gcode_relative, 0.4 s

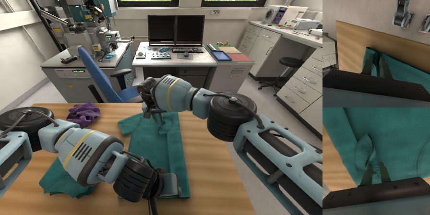R 588 14 34, 0 -20 -98, 0 98 -20, 20. L 270 -45 35, 1 -52 -85, 0 85 -52, 20. Base. Head 0 45. Camera 195 0 516, 71 0 -70, 0 -100 0

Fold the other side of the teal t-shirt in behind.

T1 G91 G1 X-3.4 Y27.8 Z6.6 A5.9 B0.1 C-0.1 S20.2
T2 G91 G1 X3.9 Y33.7 Z7.3 A9.1 B-0.3 C0.0 S20.3
